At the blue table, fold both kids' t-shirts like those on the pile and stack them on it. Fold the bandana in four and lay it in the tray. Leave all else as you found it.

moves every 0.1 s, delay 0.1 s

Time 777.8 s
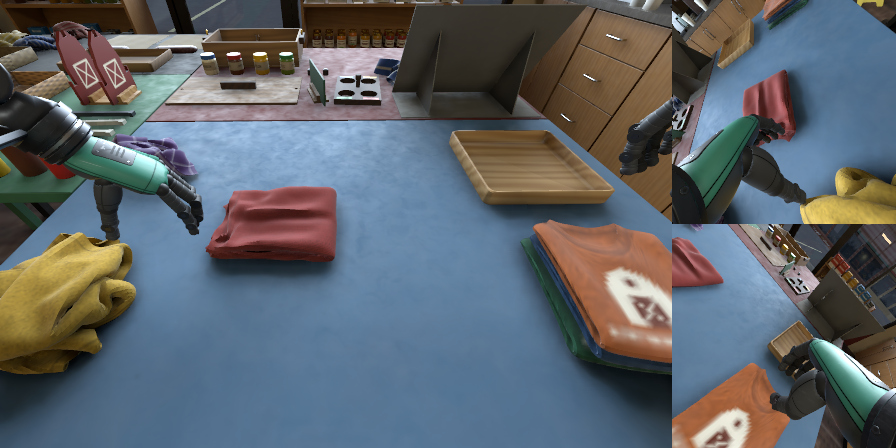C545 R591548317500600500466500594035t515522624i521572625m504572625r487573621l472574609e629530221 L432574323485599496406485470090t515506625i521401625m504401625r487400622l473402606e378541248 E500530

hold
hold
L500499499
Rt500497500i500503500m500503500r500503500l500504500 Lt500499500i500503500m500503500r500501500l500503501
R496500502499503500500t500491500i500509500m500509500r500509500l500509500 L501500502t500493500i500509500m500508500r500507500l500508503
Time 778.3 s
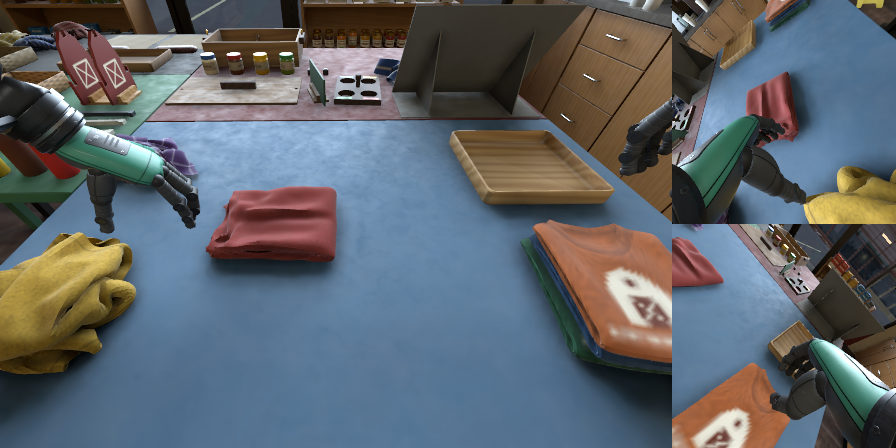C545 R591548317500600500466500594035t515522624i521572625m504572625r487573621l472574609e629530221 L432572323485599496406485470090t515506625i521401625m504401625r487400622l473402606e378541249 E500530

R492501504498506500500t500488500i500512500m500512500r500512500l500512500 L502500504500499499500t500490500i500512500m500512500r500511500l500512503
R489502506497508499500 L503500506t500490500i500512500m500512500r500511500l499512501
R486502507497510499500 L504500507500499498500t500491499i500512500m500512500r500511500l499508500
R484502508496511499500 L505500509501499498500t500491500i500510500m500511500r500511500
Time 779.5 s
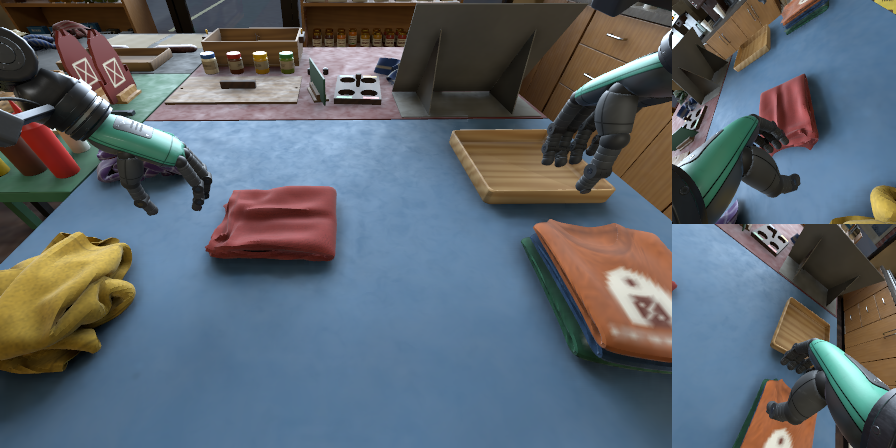C545 R571552326497598481516519597060t515509624i521584625m504584625r487585621l472587609e622528250 L437572333493600497406493466046t515484625i521424625m504423625r488422622l473421609e383543256 E500530

R475505510494517502500 L507500510501498498500m500499500
R476506510494516502500 L507500509501499498500
R477506509494516503500 L506501509501499498500
R478506508494515504500 L506500508502499498500
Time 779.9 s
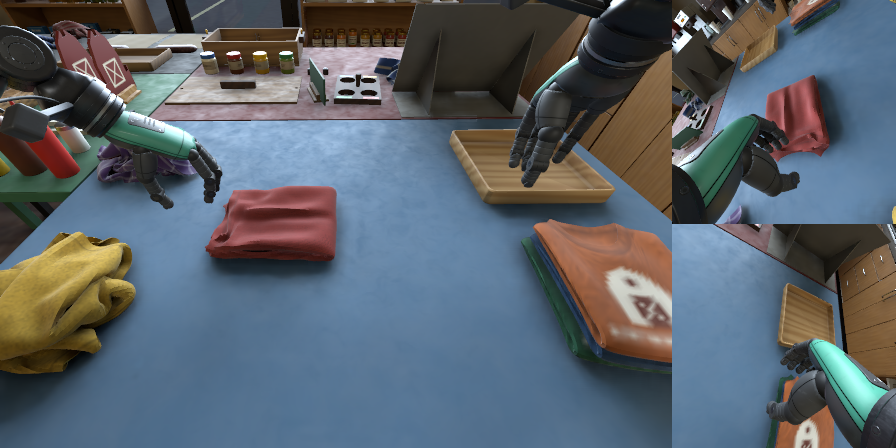C545 R560554330489596474538529588060t515509624i521584625m504584625r487585621l472587609e615527263 L440572337496600498407496464045t515483625i521423626m504423625r488422622l473421609e385545259 E500530

R479506507494514504500 L505500506501498498500
R479507506494513504500 L505500504501498498500
R480507506494514504500e485498515 L505501503
R479508506494514505500e486496513 L505501503501499499500
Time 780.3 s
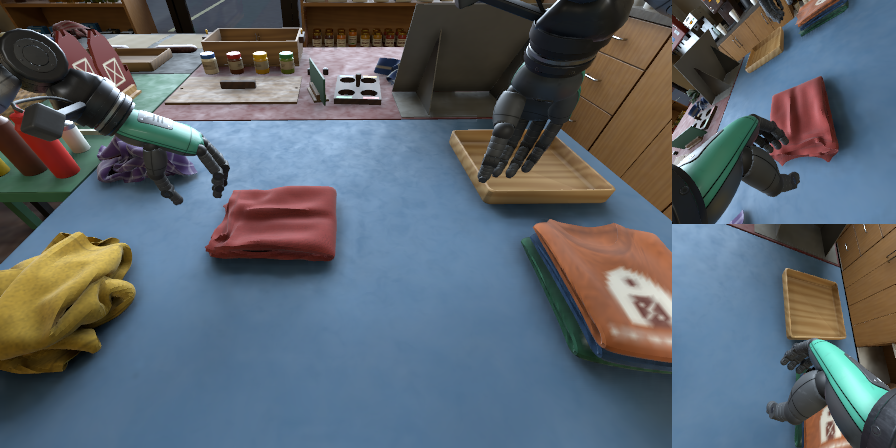C545 R551557333477592468554539575060t515509624i521584625m504584625r487585621l472587609e607527272 L443572340499600499408499462045t515483625i521423626m504423625r488422622l473421609e386545261 E500530

R478508506495514506500e487494511 L504501502
R477510506495514507500e487499511 L504501501500499499500
R477510505495515507500e487503511 L505502501500498499500
R477512505494515507500e487506510 L505503501501498499500
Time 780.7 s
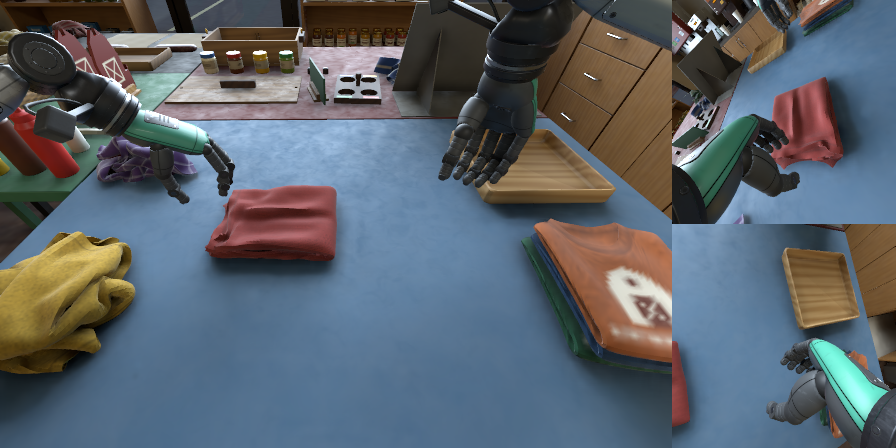C545 R541560336463587467565550558060t515509624i521584625m504584625r487585621l472587609e601526277 L445573341500600500408501461045t515483625i521423626m504423625r488422622l473421609e387546261 E500530

R476512505495515508500 L505503501501499499500
R476512505495515509500 L504503501501499499500
R476512504496515509500 L504504501500498499500
R477512505497514509500 L504503501500498499500
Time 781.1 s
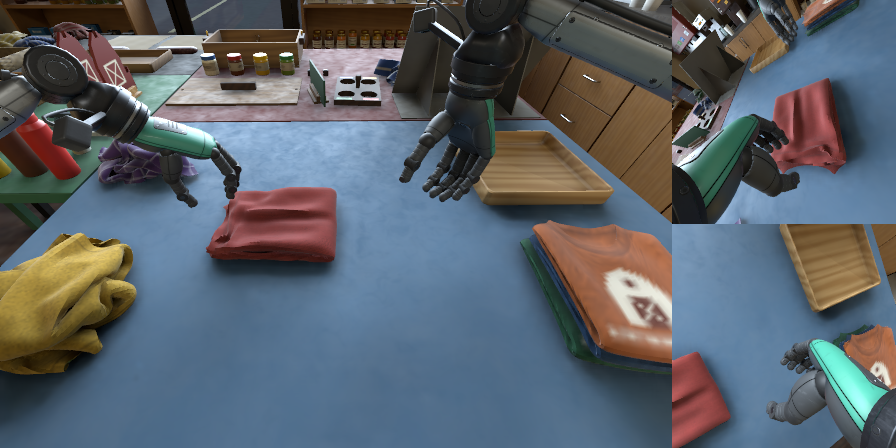C545 R528567338444578471569563535060t515509624i521584625m504584625r487585621l472587609e595531282 L447575342502600501409502458045t515483625i521423626m504423625r488422622l473421609e387547262 E500530

R478513504497514509500 L504504500
R478512503497514509500 L504504500501499499500
R478511503498513509500 L504504501501498499500
R480511503498512508500 L503503501
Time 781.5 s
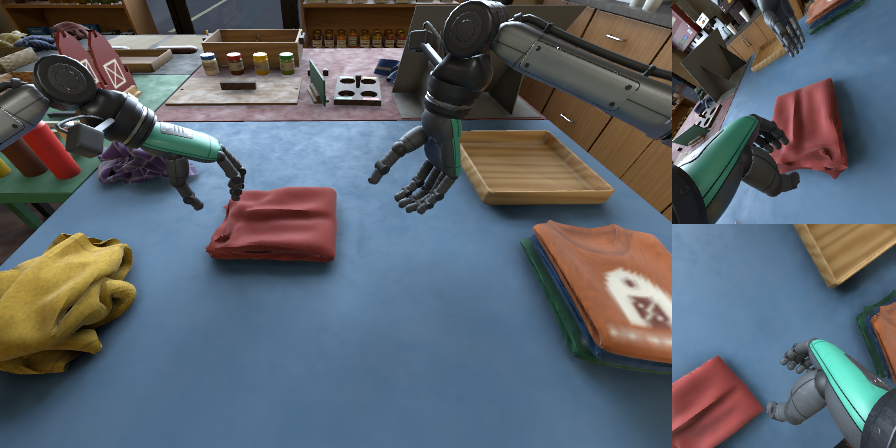C545 R519571340431570479567572520060t515509624i521584625m504584625r487585621l472587609e593534283 L448577343503600501410503457045t515483625i521423626m504423625r488422622l473421609e387548261 E500530

R481511502499511508500 L504503500500499499500
R483510502499511508500 L504503500
R484509502499510507500 L503503500500499500500
R486507502500508506500 L502503500500499500500
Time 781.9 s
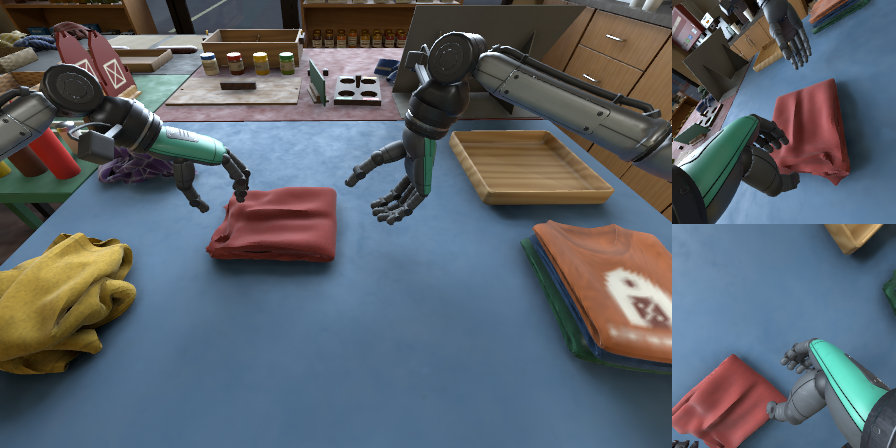C545 R511576341421561491560580507060t515509624i521584625m504584625r487585621l472587609e592539283 L450578343504600502411505455045t515483625i521423626m504423625r488422622l473421609e387549261 E500530

R488507501500506505500 L502503500
R491506500500505504500
R493505500500504503500 L501501500501499500500
R496502500500503502500
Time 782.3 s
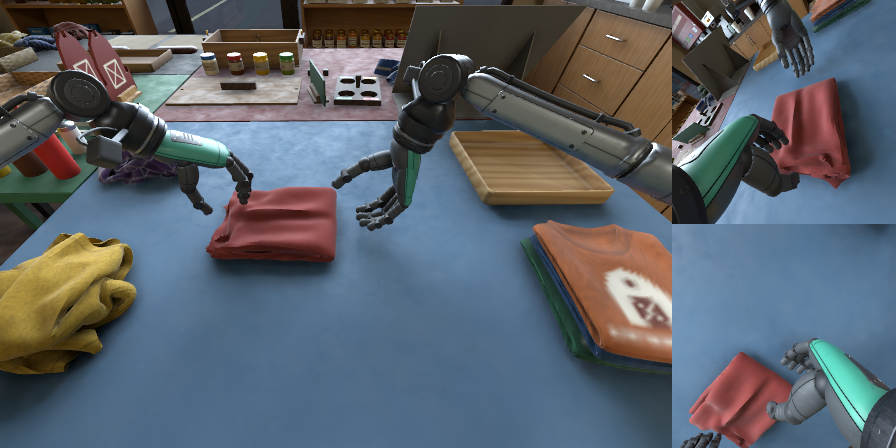C545 R505579342416554498554584501060t515509624i521584625m504584625r487585621l472587609e592542283 L451579343504600502411505454045t515483625i521423626m504423625r488422622l473421609e387549261 E500530

hold
hold
hold
R501502500 L502502500
R500505500 L503504500
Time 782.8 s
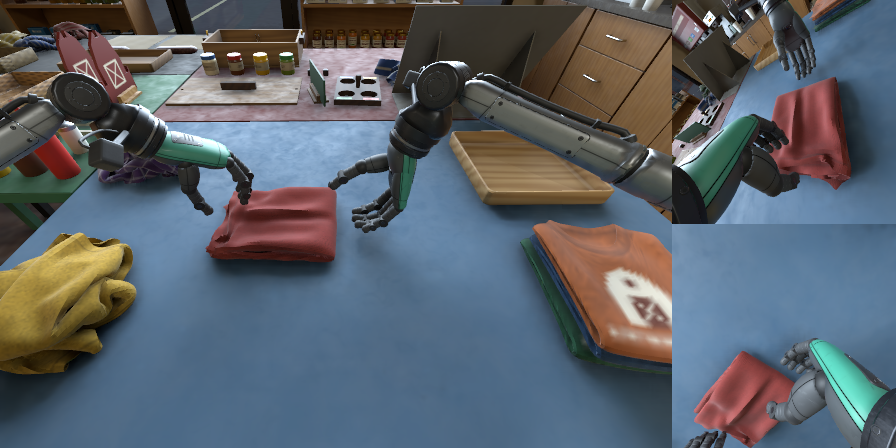C545 R504579342415553501553585499060t515509624i521584625m504584625r487585621l472587609e592543283 L451580343504600503412505453045t515483625i521423626m504423625r488422622l473421609e387549261 E500530

R500508500 L505506500
R499509500 L506507500
R499509500 L507508500
R499509499 L507508500
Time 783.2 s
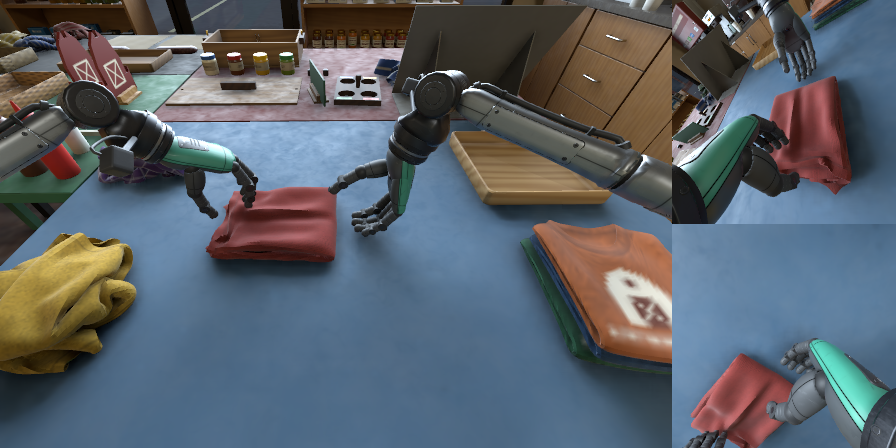C545 R504582343415553501553585499060t515509624i521584625m504584625r487585621l472587609e592544283 L453582343504600503412505453045t515483625i521423626m504423625r488422622l473421609e388550261 E500530

R500507499 L506507500e500500501
R500506499 L504505500
R499506500m499504500
Rm499506500
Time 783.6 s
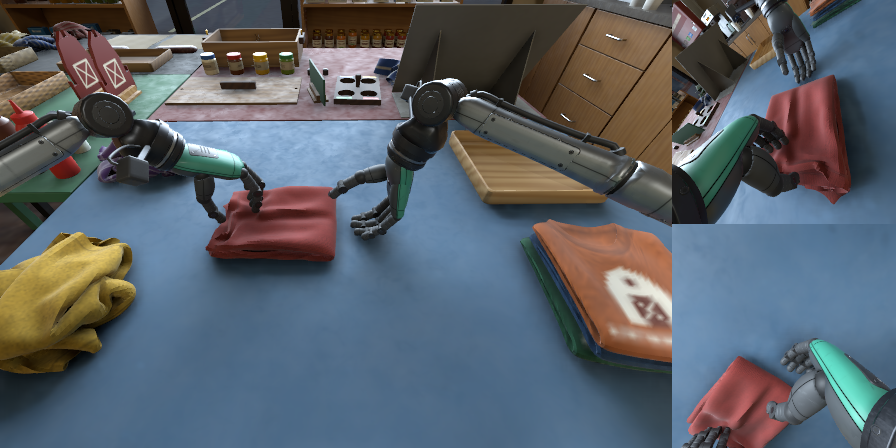C545 R504584343415553501553585500057t515509624i521584625m505579625r487585621l472587609e592545283 L455585344504600503412505453045t515483625i521423626m504423625r488422622l473421609e388550262 E500530

Rm499508501
Rm499510501
Rm500511501
Rm500512501
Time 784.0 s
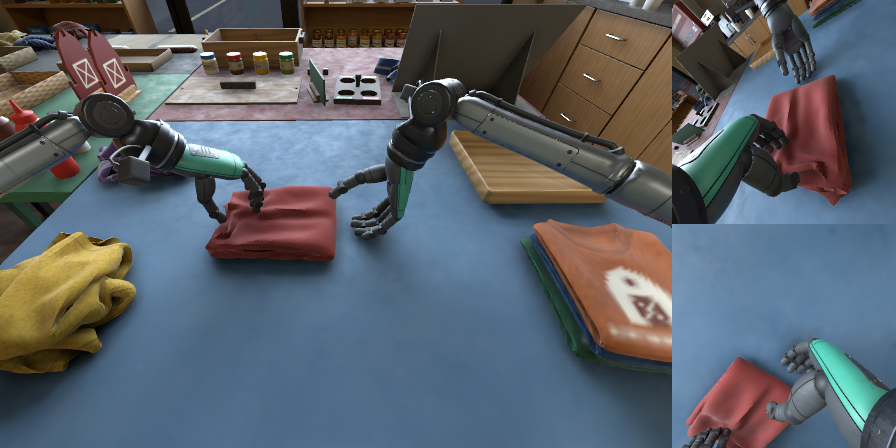C545 R504584343416554501554584500057t515509624i521584625m504578624r487585621l472587609e591545283 L455585344504600503412505453045t515483625i521423626m504423625r488422622l473421609e388550262 E500530

R498504499m500513501
Rm499514501 L499501501
Rm499514501
Rm499514501
Rm499515501
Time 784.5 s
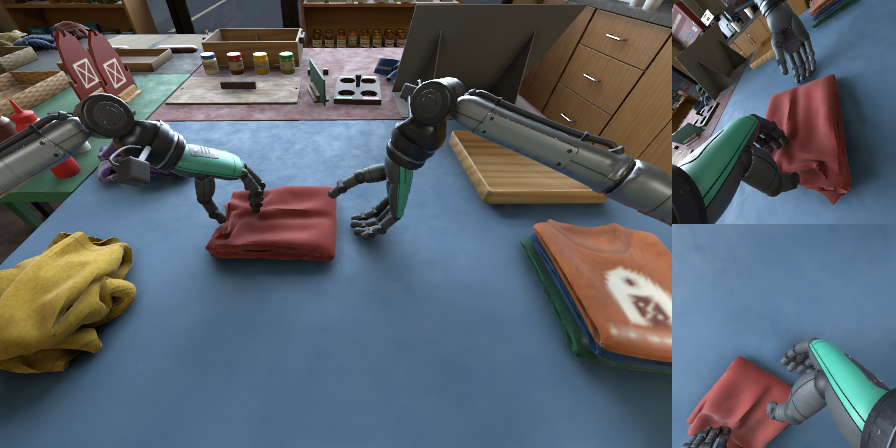C545 R504584343416554501554584500059t515509624i521584625m504581625r487585621l472587609e591545283 L455585344504600503412505453045t515483625i521423626m504423625r488422622l473421609e388550262 E500530

hold
R498505499m499515501
R496505499
R493506500m499515500
R491506500
R488506499
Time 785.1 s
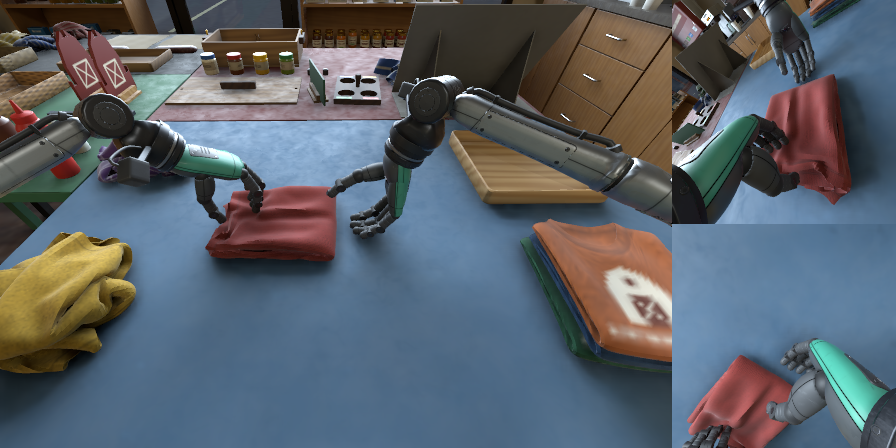C545 R503584343416554501554584500060t515509624i521584625m504585626r487585621l472587609e590545284 L455585344504600503412505453045t515483625i521423626m504423625r488422622l473421609e388550262 E500530

R485507499m500511500
R484507500m500510500
R484507500m500509500 L500500501
R483506500
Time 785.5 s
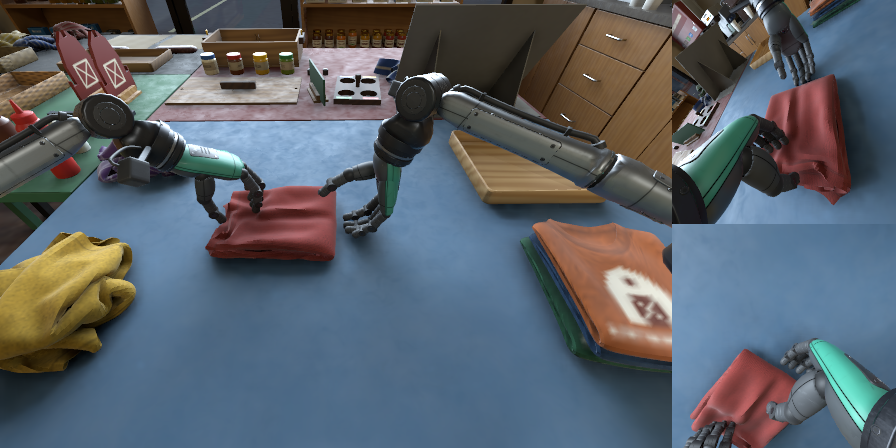C545 R499583343416555501555584500061t515509624i521584625m503587626r487585621l472587609e587545286 L455585344504600503412505453045t515483625i521423626m504423625r488422622l473421609e388550262 E500530

R483506500m501508500
R484506500m501507500
R485506500m501506500
R486505500
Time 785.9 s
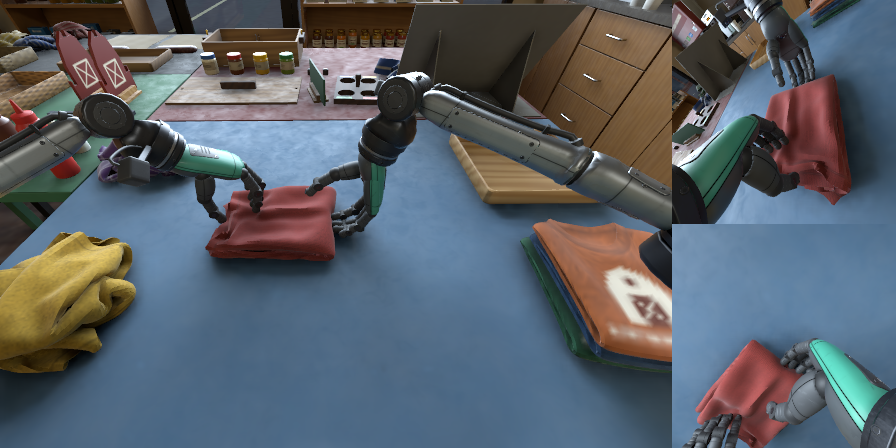C545 R494583343416555501555584499062t515509624i521584625m504587626r487585621l472587609e583545287 L455585344504600503412505453045t515483625i521423626m504423625r488422622l473421609e388550262 E500530

R487505500m500505500
R489505500
R491505500
Rm500504501
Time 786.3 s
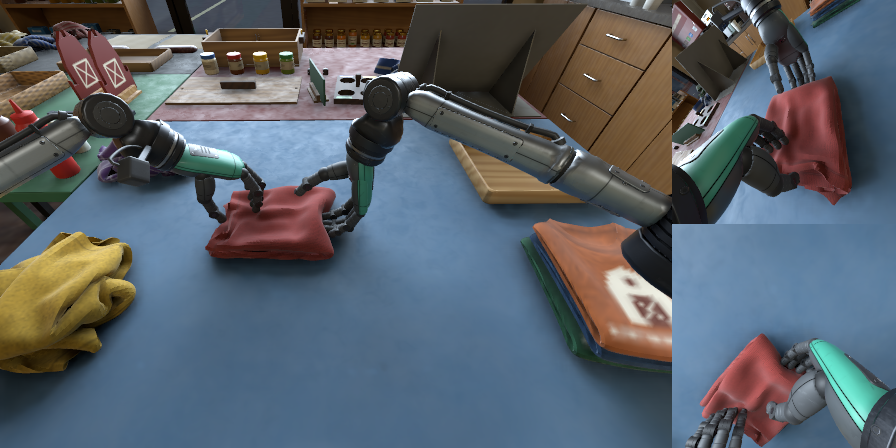C545 R489583343416554500554584499061t515509624i521584625m504587625r487585621l472587609e580545288 L455585344504600503412505453045t515483625i521423626m504423625r488422622l473421609e388550262 E500530

hold
Rm500503501
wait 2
Rm500504500
R497503500500500499500t500498500i500502500m500506500r500502500l500502500e499497501
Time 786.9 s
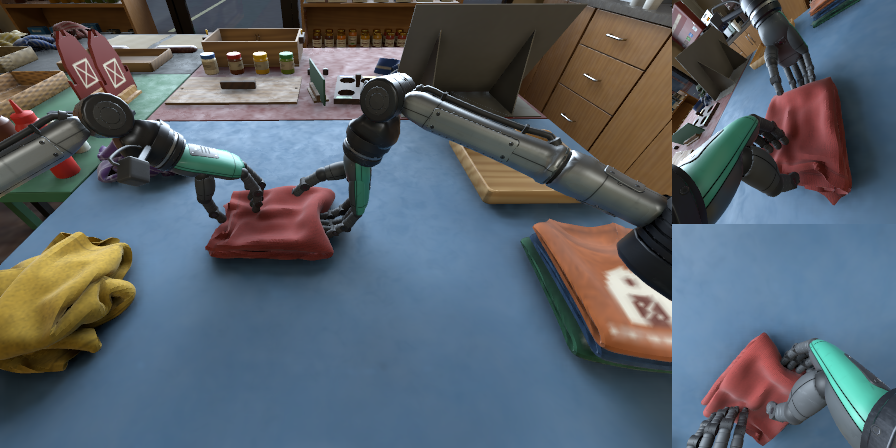C545 R488583343416554501554584499060t515509624i521584625m504585626r487585621l472587609e580545289 L455585344504600503412505453045t515483625i521423626m504423625r488422622l473421609e388550262 E500530

R496501499500500495500i500503500e493492504
R496500499500500492500m499507500
R496500499500500490500l501500500
R496501500500500490500
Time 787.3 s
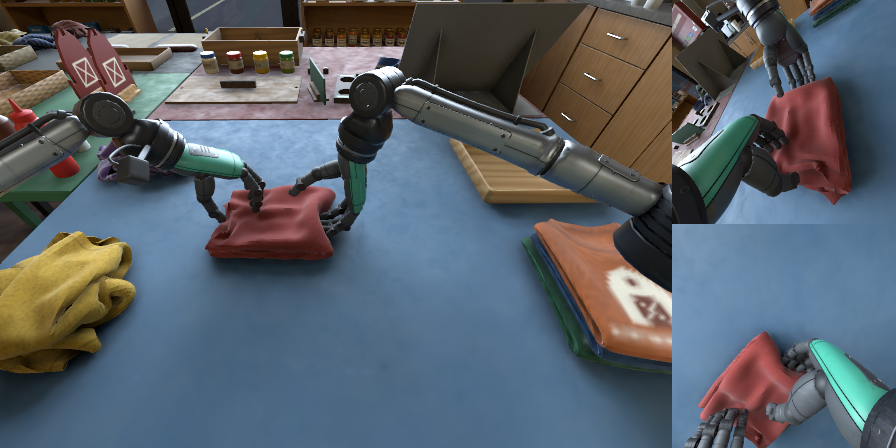C545 R488583343420560500560580500064t515508624i521586625m504587626r487587621l472589609e577542290 L455585343504600503412505453045t515483625i521423626m504423625r488422622l473421609e388550262 E500530

R496501500500500490500
R496501500500500489500i500499500m500501499
R495501500500500489500m500500499
R495501500500500489500t500503500i500496500m501496500r500497500l500497500
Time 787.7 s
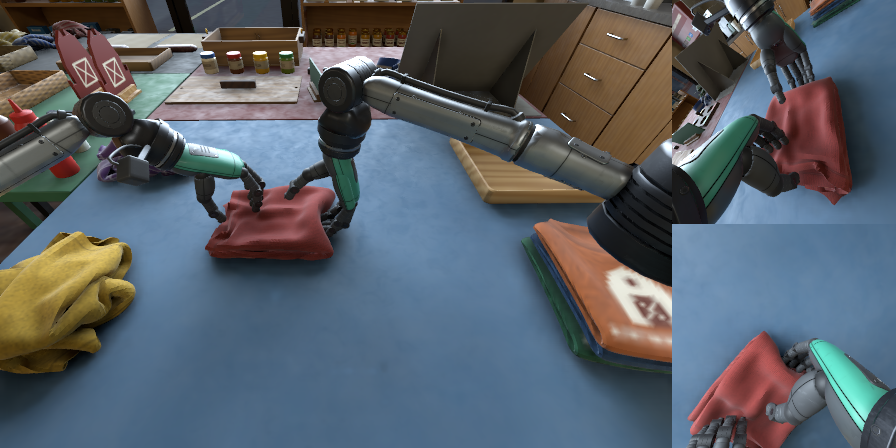C545 R487584343430572500572570500066t515507624i521587625m503590625r487587621l473589609e569538292 L455585343504600503412505453045t515483625i521423626m504423625r488422622l473421609e388550262 E500530

R496501500500500489500m501495500
R498501500500500492500t500506500i500494500m500495500r500495500l500497500
R500502499500500496500m500495500r500496500l500496500
R502502499t500505500i500495500m500495500r500495500
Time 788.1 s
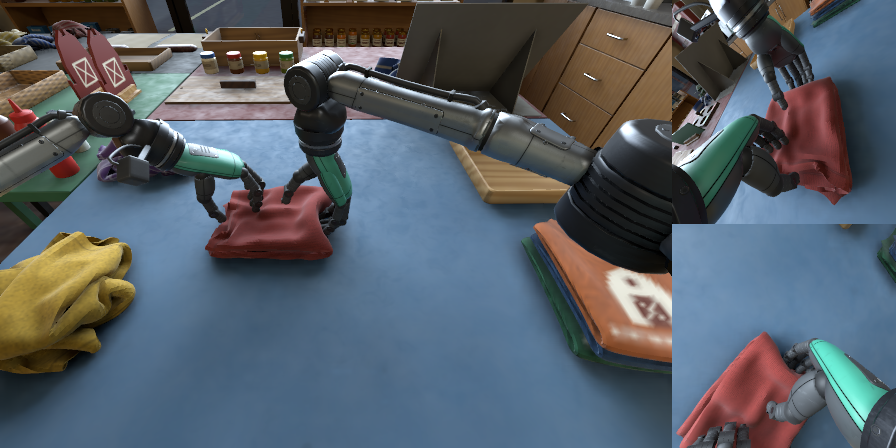C545 R486585343442582500582558500057t515511624i521582625m504585625r487583621l473585609e561535293 L455585344504600503412505453045t515483625i521423626m504423625r488422622l473421609e388550262 E500530

R503502500t500504500i500496500m500495500r500495500l500496500
R503502500t500504500i500495500m500495500r500495500l500497500
R502502499t500504500i500495500m500495500r500495500l500497500
R502502499t500504500i500495500m500495500r500495500l500497500
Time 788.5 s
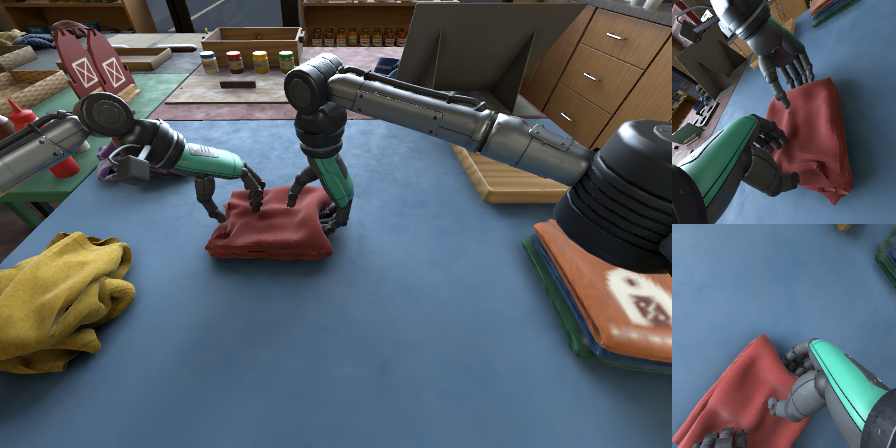C545 R487586343443582500582557500048t515516624i521577625m504580625r487578621l473581610e562536293 L455585343504600503412505453045t515483625i521423626m504423625r488422622l473421609e388550262 E500530

R503502500i500495500m500495500r500495500l500497500
R503501500t500508500i500495500m500491500r500496500l500492500
R503501500t500503500i500495500m500495500r500496500l500495500
R503502500t500508500i500495500m500495500r500496500l500493500
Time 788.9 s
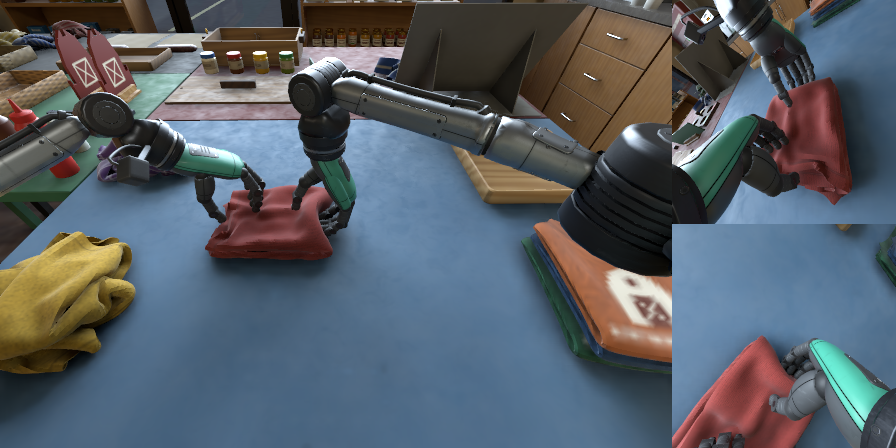C545 R488587342443582500582557500037t515520624i521571625m504573625r487572621l473576610e563536293 L455585343504600503412505453045t515483625i521423626m504423625r488422622l473421609e388550262 E500530

R503502500t500503500i500495500m500495500r500496500
R503502500t500508500i500495500r500496500l500494500
Rt500503500i500495500m500495500r500496500l500495500
R502501499t500503500i500495500m500495500r500496500l500495500
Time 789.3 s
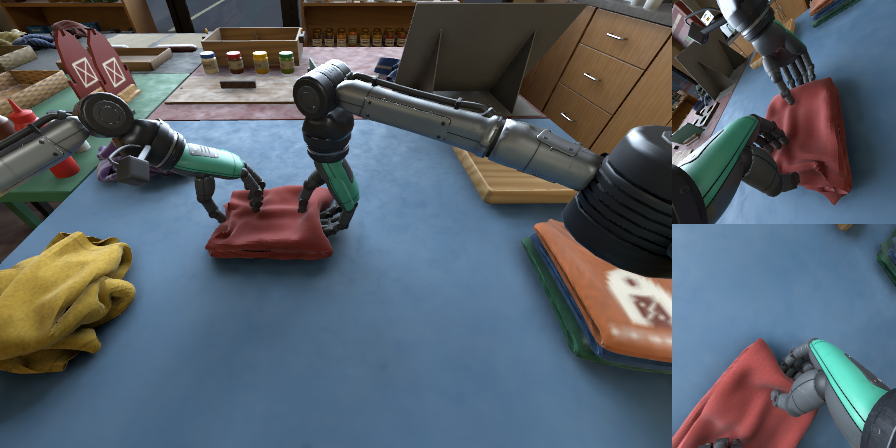C545 R489588343443582500582557500024t515527624i521565625m504566625r487567621l473569610e564537293 L455585343504600503412505453045t515483625i521423626m504423625r488422622l473421609e388550262 E500530

Rt500503500i500495500m500495500r500496500l500494500
Rt500504500i500495500m500495500r500496500l500495500
Rm500496500r500496500
Rt500505500r500496500
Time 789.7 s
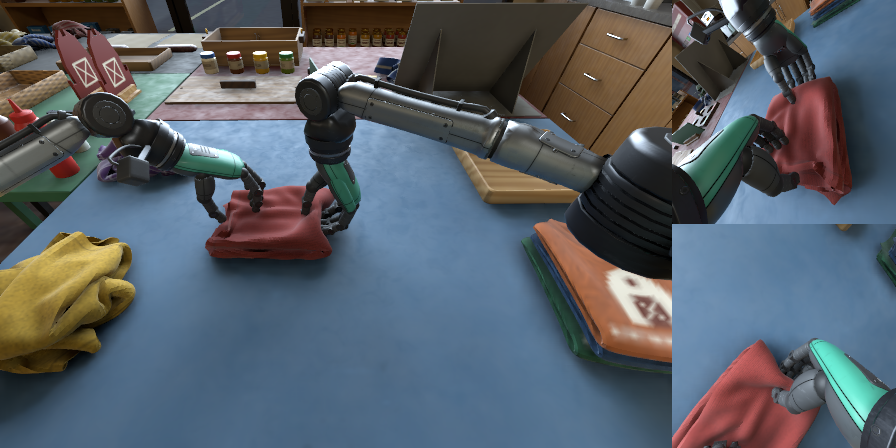C545 R489588342443582500582557500015t515530624i521560626m504561625r487563621l473562610e565537293 L455585344504600503412505453045t515483625i521423626m504423625r488422622l473421609e388550262 E500530

Rt500505500
Rt500506499i500496499m500498500r500492500l500494500
Rt501511497i500492498m500496499r500492500l500493500
Rt501513495i499490497m500495498r500492500l500493499
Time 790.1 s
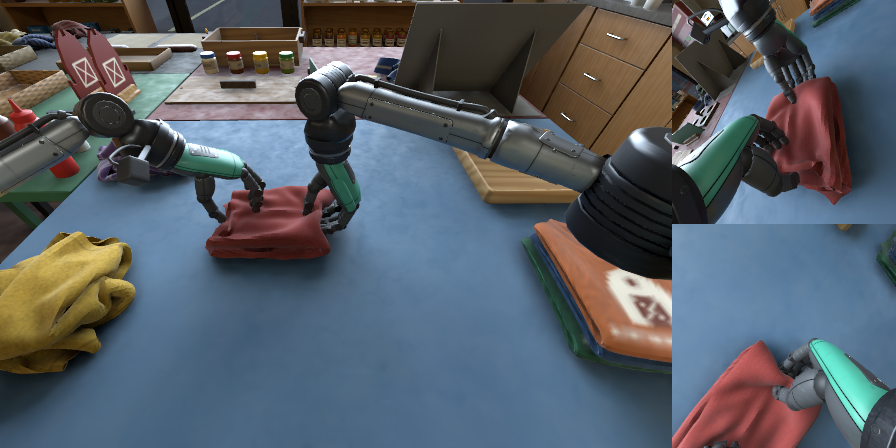C545 R489588342443582500582557500010t515533625i521558626m504558625r487558622l472559610e565537293 L455585344504600503412505453045t515483625i521423626m504423625r488422622l473421609e388550262 E500530

Rt501513495
Rt501513495i499492497
Rm500497499l500499500
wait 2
R500499500 L499495499
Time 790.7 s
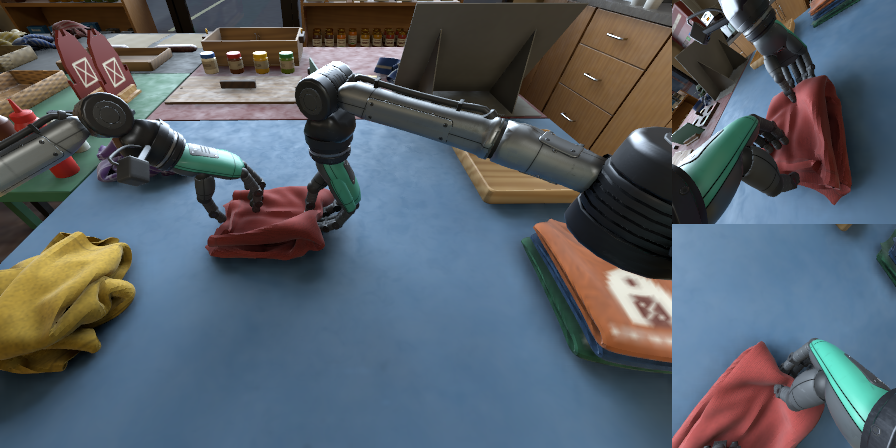C545 R489588342443582500582557500004t515536623i520555625m504555625r487551622l472552609e565537293 L455585343504600503412505453045t515483625i521423626m504423625r488422622l473421609e388550262 E500530

L497490499
R499498500 L495486499
R499496500 L493483499
R498494500500500499500 L492482498
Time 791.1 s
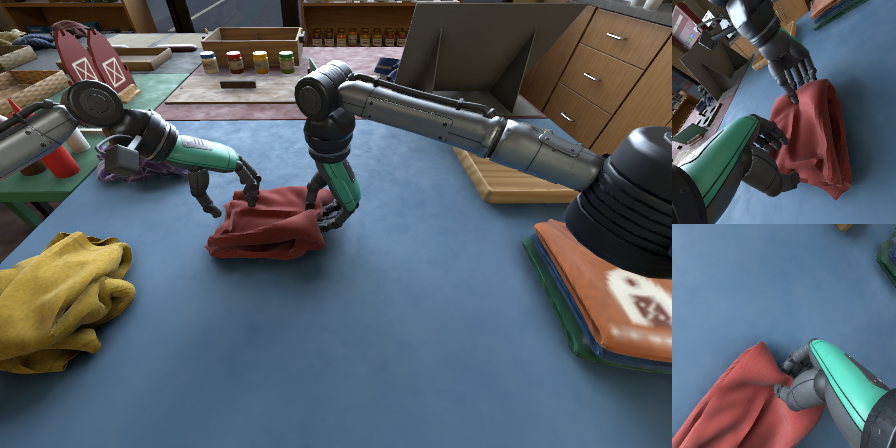C545 R489587343443582500582557500004t515536623i520555625m504555625r487551622l472552609e564537293 L453580343504600503412505453045t515483625i521423626m504423625r488422622l473421609e387549262 E500530

R497492499 L490482498
R495488499500500498500 L487481497499499500500
R494485499500500496500e488487501 L483481497499497500500
R493482499500499495500 L478481495499495501500
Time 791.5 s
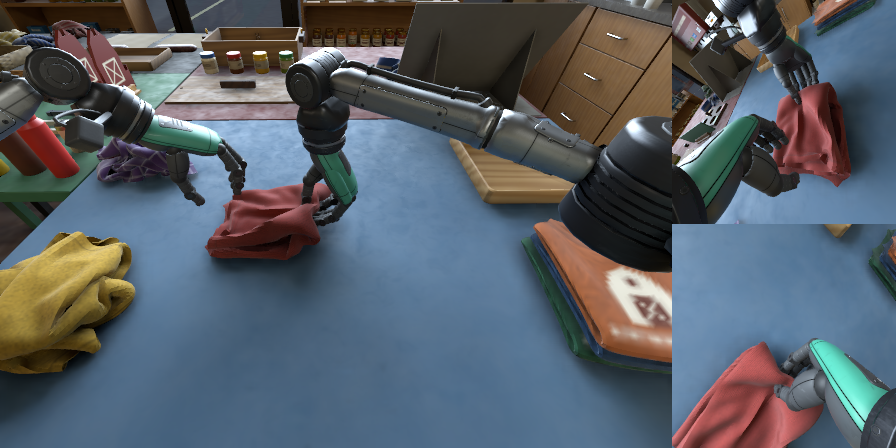C545 R488584342445583500583555500004t515536623i520555625m504555625r487551622l472552609e562535293 L449573342504600502412505452045t515483625i521423626m504423625r488422622l473421609e386547261 E500530

R492479499500499494500 L472480494500493501500
R492478498500499493500 L468480493499492501500
R493477498500499493500i500491497 L466480493499491502500
R494478498500499493500e481482498 L466480492499489502500
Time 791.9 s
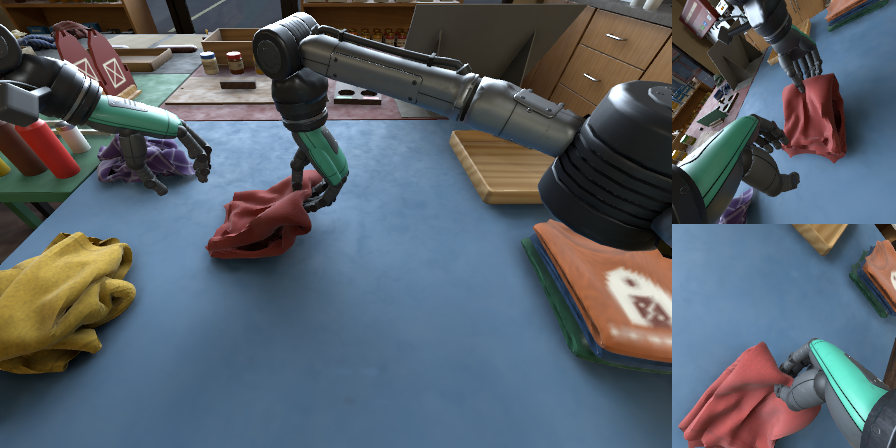C545 R485575342453588499588547501004t515537623i520555625m504555625r487551622l472552609e555529293 L436565340503600502418503443045t515483625i521423626m504423625r488422622l473421609e382543255 E500530

R496479498500498493500e483476496 L467481492499489502500
R497478498501498493500r500499500e484475495 L469483492499490501500
R498478498501497492500e483478494 L472484493499491501500
R499478497500496491500e482481493 L478488494499492501500
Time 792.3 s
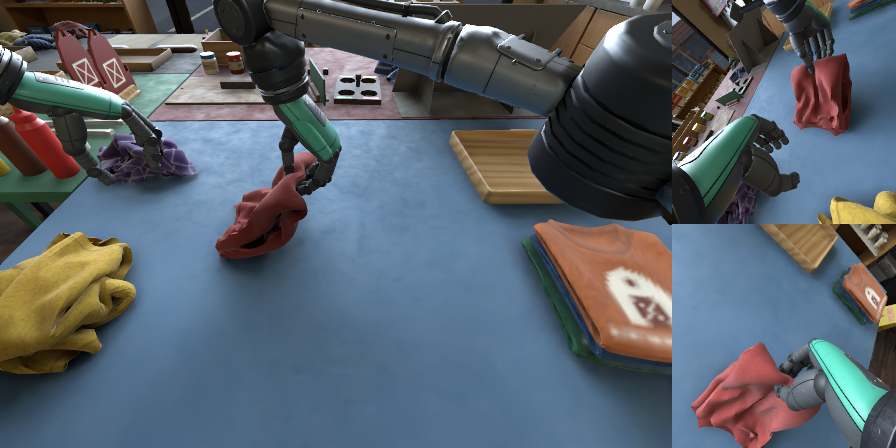C545 R484566341462593499592538504003t515537623i521555626m504555625r487550622l472552609e548520292 L423557336501600501427501431045t515483625i521423626m504423625r488422622l473421609e378539248 E500530

R499478497500495491500 L484490496499494501500
R498477497501494490500 L489492497499496501500
R498477497501494490500 L493494497500496500500
R498477497502493490500 L495495497500497500500
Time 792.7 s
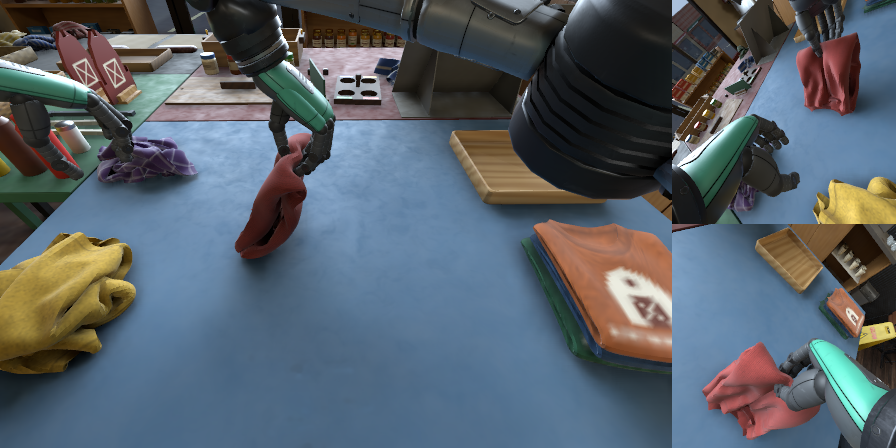C545 R483557340476597497596524512003t515537623i521556626m504555625r487550622l472552609e540513289 L416553334500600500434500425045t515483625i521423626m504423625r488422622l473421609e376537244 E500530

R498478497502492490500e484483489 L496495496500497500500e499499498
R498479497502491490500e484480488 L496495497500497500500e498496496
R499479498502491491500e486482488 L495496497500497500500
R501480499502490492500e493486491 L496495497500497500500
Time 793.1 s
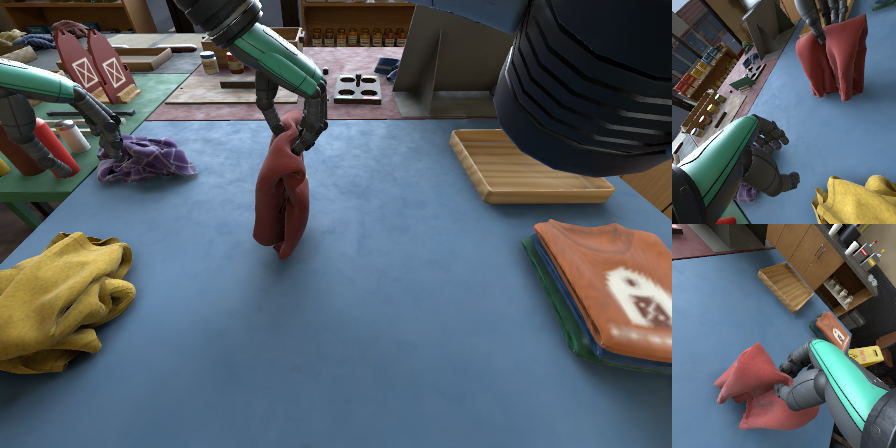C545 R483548339491600498597510524003t515537623i521555626m504555625r487550622l472552609e532507284 L414551333500600500437500422045t515483625i521423626m504423625r488422622l473421609e376536242 E500530

R505481499503489493500e502486495 L497496497
R510481499503487493500e513486498 L497496498500498500500
R514479500503486493500 L496496498500498500500
R517480499503485493500 L497496497500498501500
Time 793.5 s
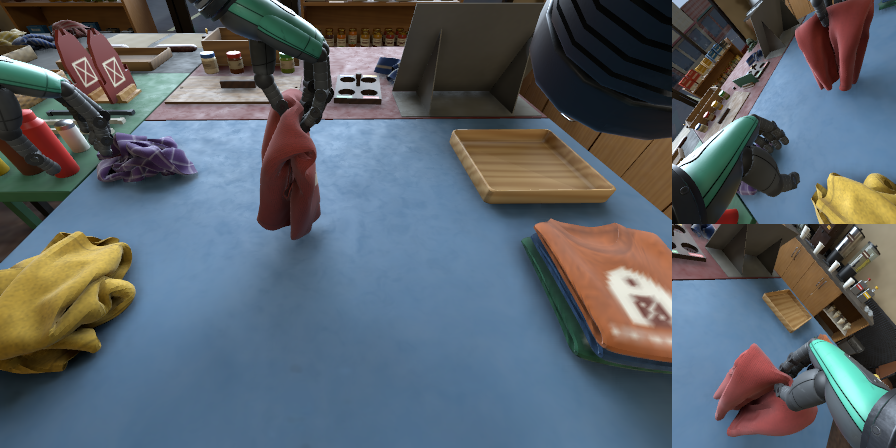C545 R488539339503600502590497543003t515537623i521555626m504555625r487550622l472552609e535499281 L412550332500600500440500420045t515483625i521423626m504423625r488422622l473421609e375534240 E500530

R520482498503484494500 L497497497500498501500
R522482499504484495500 L497496498500498500500
R522484500504484495500e533479491 L498496498500498500500
R522487499503484496500t501511497e533480489 L498497498500498500500
